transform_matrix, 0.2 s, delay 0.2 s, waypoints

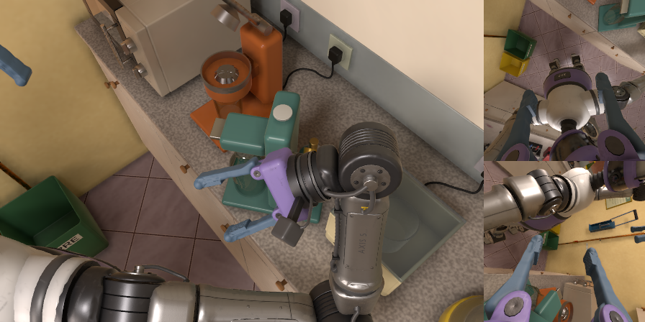R 180 -390 434, -15 87 -48, 58 46 67, 72. L 303 -52 553, 0 0 -100, 0 -100 0, 100. Camera -30 -489 945, 48 13 -87, 12 -99 -9
right matrix: -0.803 0.577 -0.145 0.180 0.177 0.465 0.868 -0.390 0.568 0.671 -0.476 0.434; gripper: 0.072
left matrix: 1.000 0.001 0.001 0.303 0.001 -1.000 -0.002 -0.052 0.001 0.002 -1.000 0.553; gripper: 0.100

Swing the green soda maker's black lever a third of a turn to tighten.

right matrix: -0.708 0.702 -0.071 0.187 0.116 0.214 0.970 -0.435 0.696 0.679 -0.233 0.423; gripper: 0.060
left matrix: 1.000 0.001 0.000 0.304 0.001 -1.000 -0.001 -0.052 0.000 0.001 -1.000 0.553
